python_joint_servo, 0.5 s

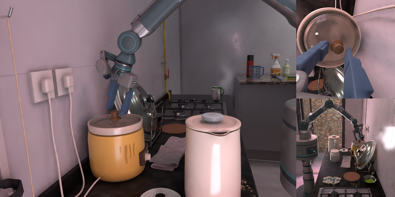R joints -48 46 85 -11 28 113, 530 531 251, 32 23 -92, 76 52 39, 46. Torso joints 313. Camera -283 811 436, 87 -47 -19, -48 -88 -4
arm.servo_j([-0.845, 0.797, 1.476, -0.189, 0.482, 1.967])
arm.gripper.move(0.046)
torso.move(0.313)

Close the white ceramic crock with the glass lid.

arm.servo_j([-0.851, 0.568, 1.703, -0.194, 0.484, 1.976])
arm.gripper.move(0.082)
